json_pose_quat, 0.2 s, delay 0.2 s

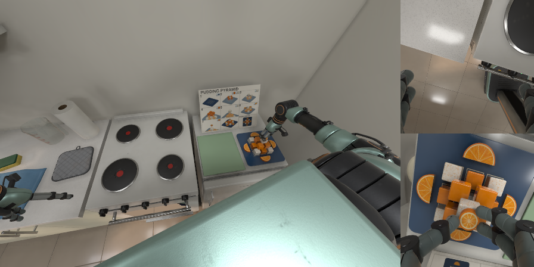R 378 -585 124, 0 0 -100, -6 100 0, 20, tips 0 -18 145, 12 18 146, -12 19 146. L 419 457 244, 0 0 -100, 0 -100 0, 126, tips 0 75 145, 12 -74 147, -12 -74 147. Base. Head -24 54. Camera 120 -30 790, 54 -24 -81, -41 -91 0
{"right": {"position": [0.378, -0.585, 0.124], "rotation": [0.001, -0.028, 1.000, 0.000], "gripper": 0.020, "thumb": [0.000, -0.018, 0.145], "index": [0.012, 0.018, 0.146], "middle": [-0.012, 0.019, 0.146]}, "left": {"position": [0.419, 0.457, 0.244], "rotation": [0.000, 1.000, 0.000, -0.001], "gripper": 0.126, "thumb": [0.000, 0.075, 0.145], "index": [0.012, -0.074, 0.147], "middle": [-0.012, -0.074, 0.147]}, "base": [0.000, 0.000, 0.000], "head": [-0.419, 0.937]}

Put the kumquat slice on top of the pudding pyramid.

{"right": {"position": [0.378, -0.585, 0.128], "gripper": 0.029, "thumb": [0.000, -0.023, 0.145], "index": [0.012, 0.024, 0.146], "middle": [-0.012, 0.024, 0.146]}, "left": {"position": [0.419, 0.456, 0.244], "rotation": [0.000, 1.000, 0.000, 0.000]}}
